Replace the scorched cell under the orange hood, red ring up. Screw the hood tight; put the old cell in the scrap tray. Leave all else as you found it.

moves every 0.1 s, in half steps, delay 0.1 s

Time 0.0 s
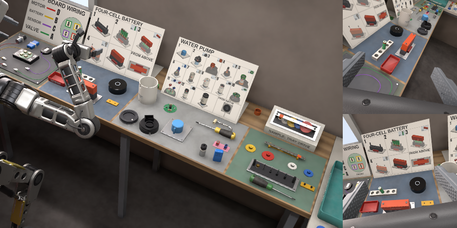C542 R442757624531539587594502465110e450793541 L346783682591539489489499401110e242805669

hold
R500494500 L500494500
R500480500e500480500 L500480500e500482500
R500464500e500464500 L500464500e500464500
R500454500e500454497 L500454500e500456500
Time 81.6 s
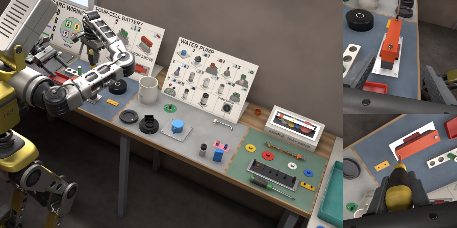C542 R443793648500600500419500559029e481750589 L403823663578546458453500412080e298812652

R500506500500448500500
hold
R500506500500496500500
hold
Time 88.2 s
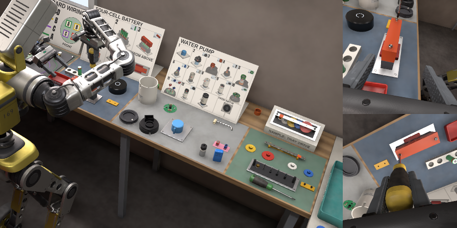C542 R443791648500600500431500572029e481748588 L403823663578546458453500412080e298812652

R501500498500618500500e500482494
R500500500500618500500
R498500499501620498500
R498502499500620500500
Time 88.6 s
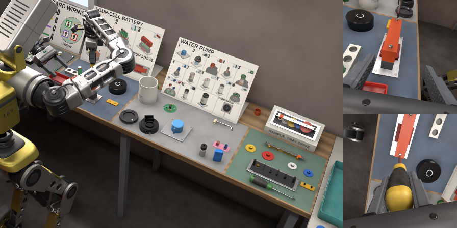C542 R443791648500600500513500599029e481745587 L403823663578546458453500412080e298812652

R498500499500618500500
R500500500500618500500e495480493
R498500499500618500500
R498498499500618500500
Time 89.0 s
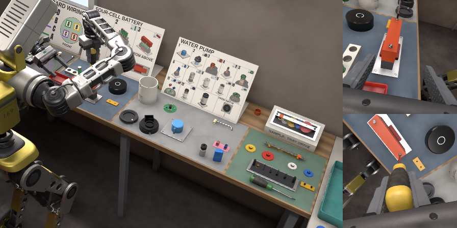C542 R443792648500600500586500552029e480742586 L403823663578546458453500412080e298812652

R498500499500618500500
R500500500500618500500
R499500502500618500500
R499500502500620500500e488474498
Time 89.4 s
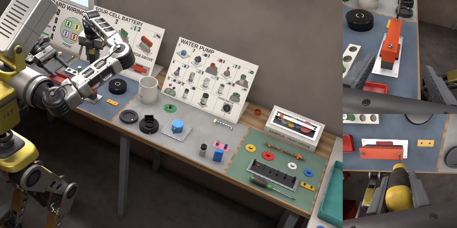C542 R443791648499600500594501466029e479738585 L403823663578546458453500412080e298812652

R499500502498620499500
R499500502498618499500
R499500502500616500500
R500500500500604500500
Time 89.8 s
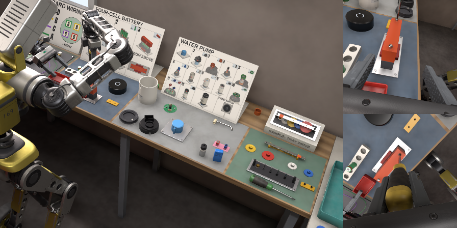C542 R442792648500600500532500405029e477733585 L403823663578546458453500412080e298812652

R500500500500584500500
R500506500500548500500
R500510500500508500500
R501508498500452500500
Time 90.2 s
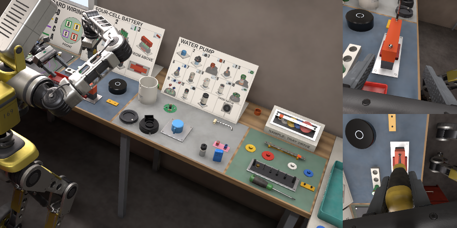C542 R442792648500600500471500404029e475731584 L403823663578546458453500412080e298812652

R501506498500406500500
R501506498500384500500
R501506498500380500500e510520503
R501506498500380500500
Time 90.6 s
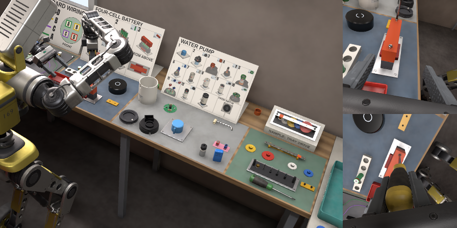C542 R442793648500600500528500404029e477734585 L403823663578546458453500412080e298812652

R501506498500380500500
R503506500500380500500
R502506501499380502500
R502506501499378502500
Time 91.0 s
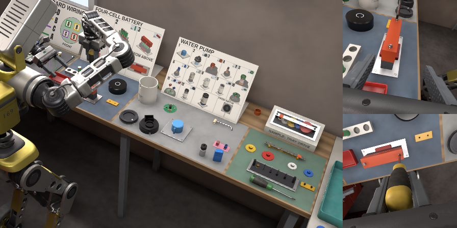C542 R442792648500600500592500461029e479738586 L403823663578546458453500412080e298812652

R502506501502378501500e507518501
R502506501502380501500
R502506501502380501500
R502506501499378502500
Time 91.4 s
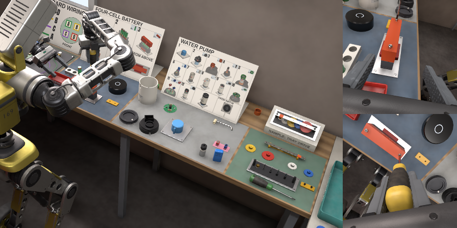C542 R443792648501600500588500548029e480742586 L403823663578546458453500412080e298812652

R502506501499378502500
R500506503499380502500
R502506501500380503500e504514501
R500506500500380503500
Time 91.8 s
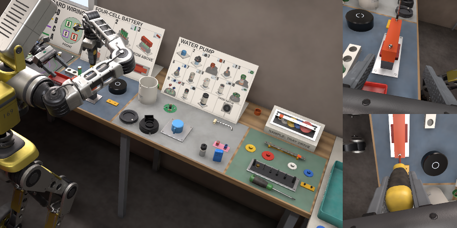C542 R443792648501600500517500599029e481746588 L403823663578546458453500412080e298812652

R499506502500380500500
R499506502500378500500
R499506502499380502500
R499506502499394502500
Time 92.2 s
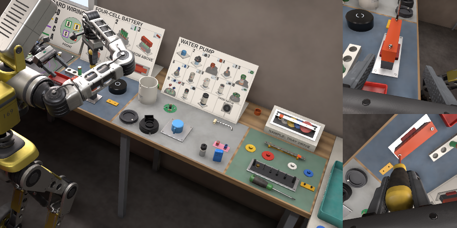C542 R443792648501600500434500575029e481749588 L403823663578546458453500412080e298812652

R499506502499414502500
R500506500499448502500
hold
hold
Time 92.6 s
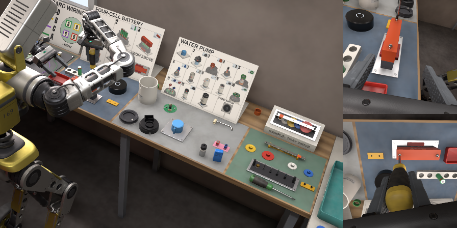C542 R443792648500600500403500523029e481751589 L403823663578546458453500412080e298812652

hold
R500496500
R500490500500506500500
R500488500500548500500e498484496
R501494498500594500500e498482496
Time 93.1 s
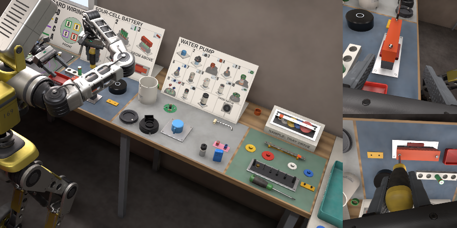C542 R443792648500600500403500524029e481750589 L403823663578546458453500412080e298812652

R501500498500614500500
R501500498500618500500
R501500498500618500500
R500500500500618500500e498480493
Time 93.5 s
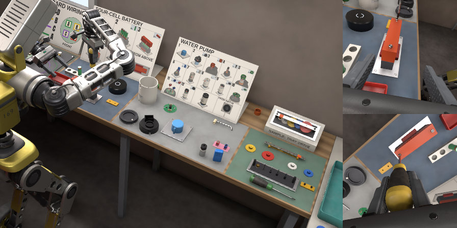C542 R443791648500600500448500585029e481747588 L403823663578546458453500412080e298812652

R500500500500620500500
R500500497501620498500
R500500497501618498500
R498500499500618500500
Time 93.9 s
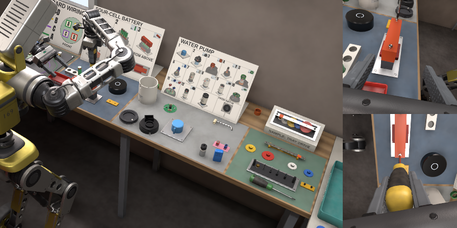C542 R443791648500600500535500594029e480744587 L403823663578546458453500412080e298812652

R499500502502618501500
R500500500500618500500
R500500497500618500500e494478495
R497500500500618500500
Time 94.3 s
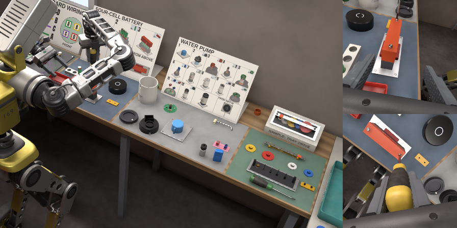C542 R443791648500600500595500532029e480741586 L403823663578546458453500412080e298812652

R497500500500618500500
R499500502500620500500
R500500500500620500500
R499500502500618500500e488474495
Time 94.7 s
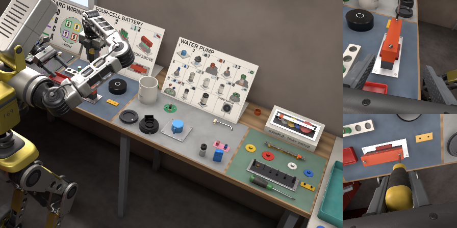C542 R442791648500600500584500445029e478737585 L403823663578546458453500412080e298812652

R499500502500618500500
R499498502500616500500
R500500500500604500500
R500502500500584500500
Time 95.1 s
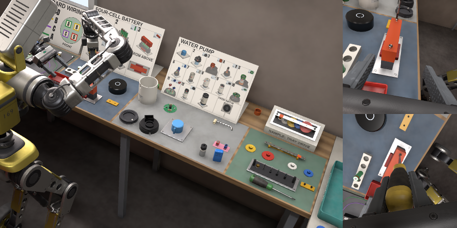C542 R442791648500600500510500401029e476731584 L403823663578546458453500412080e298812652

R500506500500548500500
R500510500500508500500
R500508500500454500500
R500506500500406500500
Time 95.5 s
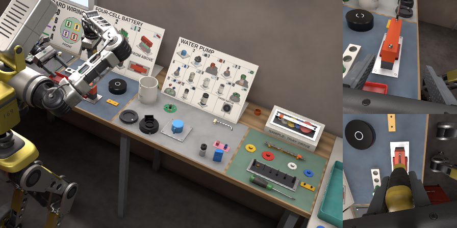C542 R442792648500600500473500404029e475730584 L403823663578546458453500412080e298812652

R501506498499384502500
R501506498500380500500e512520502
R501506498500380500500
R503506500500378500500
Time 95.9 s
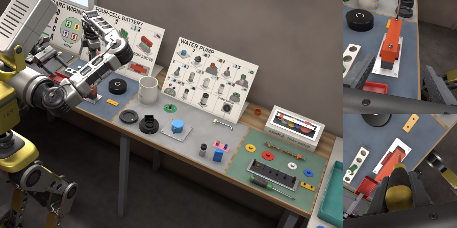C542 R442792648500600500548500412029e477734585 L403823663578546458453500412080e298812652

R503506500499378502500
R503506500499380502500
R503506500502380501500
R503506500502380501500e507516501
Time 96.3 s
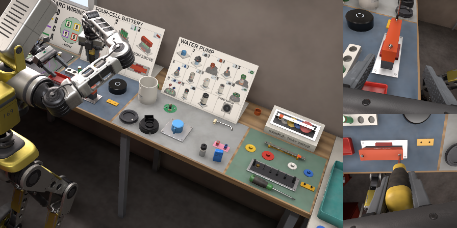C542 R442792648500600500599500483029e479739586 L403823663578546458453500412080e298812652

R502506501500378500500
R500506503500378500500
R502506501500380500500
R502506501500380503500
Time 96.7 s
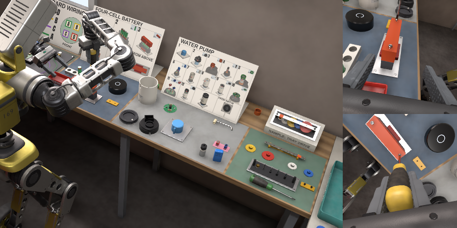C542 R443792648501600500575500567029e480742586 L403823663578546458453500412080e298812652

R502506501500380503500
R500506503499380502500
R500506503500378500500e502512504
R499506502500378500500
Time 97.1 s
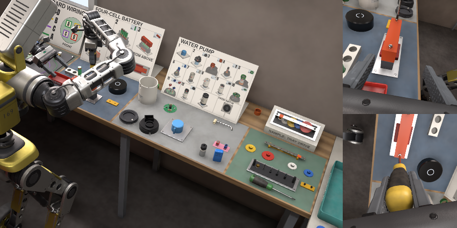C542 R443792648500600500495500600029e481746587 L403823663578546458453500412080e298812652

R500506500499380502500
R499506502499382502500
R500506500499394502500
R500506500500412500500
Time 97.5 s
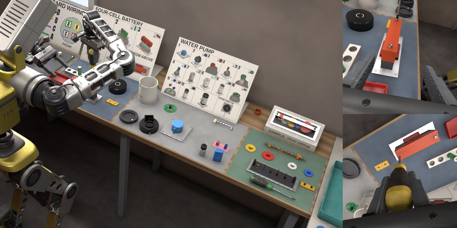C542 R443792648500600500419500559029e481749588 L403823663578546458453500412080e298812651

R500506500500448500500
hold
hold
hold
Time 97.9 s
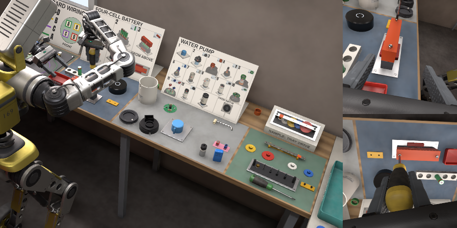C542 R443792648500600500402500522029e481750589 L403823663578546458453500412080e298812651

R503476497
R509450489502498501500 L504498498502500501496
R524450468507498504500 L522490492507500511500
R541470448513500506500e545494428 L541482485512500523496
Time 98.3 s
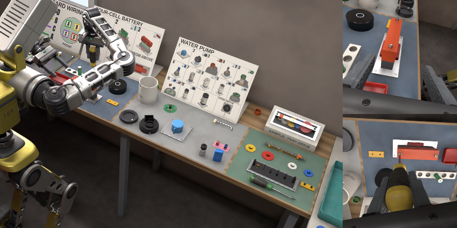C542 R443787647500600501402500522029e481748588 L403823663578546458453500412076e298812652

R553484437515500507500e552506410 L550478482515500528500
R554488433515500507500e548514402 L550478482517500530496
R554488433515500507500e542518397 L547478485517498530500
R555488431516500509500 L547476485517498527496
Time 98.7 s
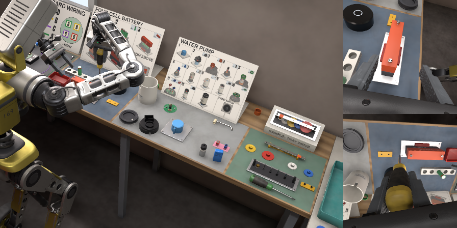C542 R454782635495599512403493521029e492749569 L413819660567564464453500412068e311808661

R555490431516500509500 L548476483515500528500
R555490431515500507500 L548478483515500528496
R555488431515500507500 L545476483515500528500
R551488436515500507500 L545476483515500528496e603458511
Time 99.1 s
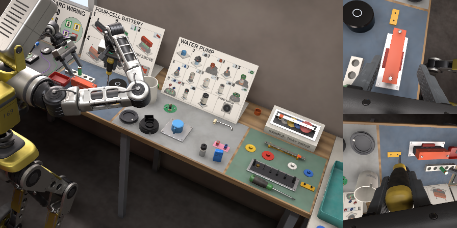C542 R466780620489596524403484520029e498755545 L423814656551581473453500412060e331801669

R532494459 L547474482517500530500
L544476485517500527500
L526486493510500516500
R499498502500500500500 L507496498
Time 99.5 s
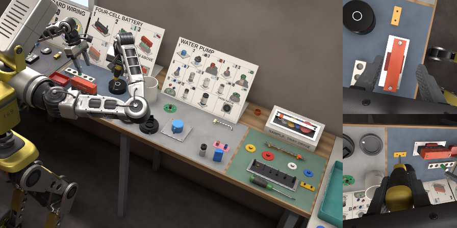C542 R473778611486594531404479518029e497758531 L434808653532593483453500412056e352790670

hold
hold
R502500501 L500546500498500499494
L500590500500500500490
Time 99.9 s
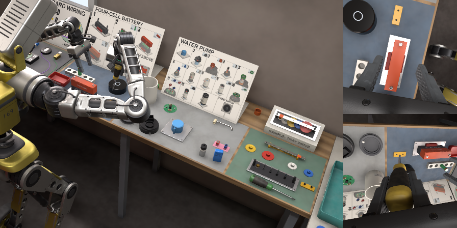C542 R473778611486594531404480518029e497758531 L434807652530594484453500412056e354789670

L499600502500500500500
L499586502
L500574500
L500560500
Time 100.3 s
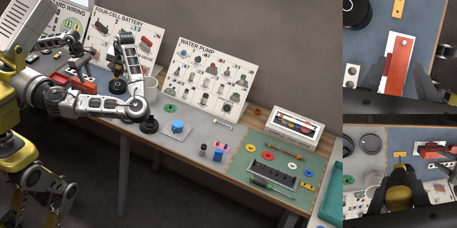C542 R473778611486594531404480518029e497758531 L434827653530594484453500412046e350798668

L500534500
hold
L500500500
hold
L500500500500500500460
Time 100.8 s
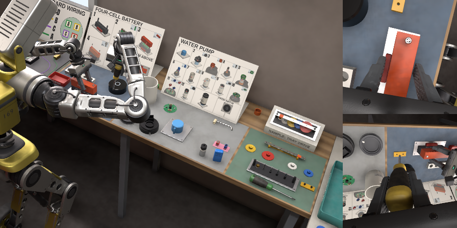C542 R473778611486594531404480518029e497758531 L434835653530594484453500412046e348801667

L500500500500500500460
L500500500500500500463
hold
L500498500
L500490500
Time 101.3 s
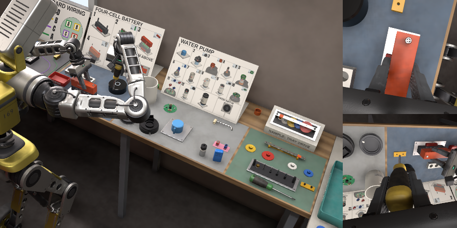C542 R473778611486594531404480518029e497758531 L434835653530594484453500412031e348801667

L500484500
L500488500
hold
hold
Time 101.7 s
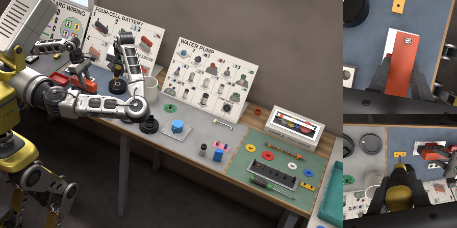C542 R473778611486594531404480518029e497758531 L434833653530594484453500412031e348800667

hold
L498466499
L497438495
L487446476e505488504
L473472451
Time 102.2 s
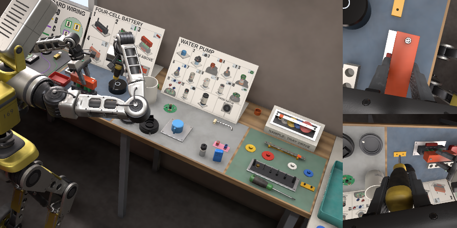C542 R473778611486594531404480518029e497758531 L434826652530594484453500412031e349797668

L465492436
L463512435
L476544457
L491572482
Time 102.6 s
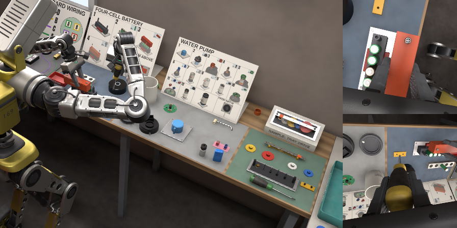C542 R473778611486594531404479518029e497758531 L427823640530594484453500412031e347800667

L498584496
L500582500
L500562500
L502538501
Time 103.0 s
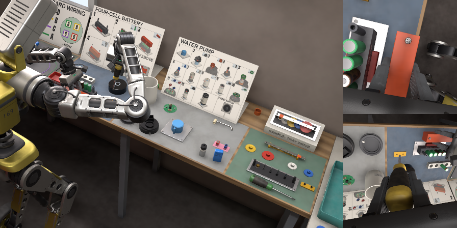C542 R473778611486594531404480518029e497758531 L426840637530594484453500412031e342807664

L499518502
L499506502
hold
hold
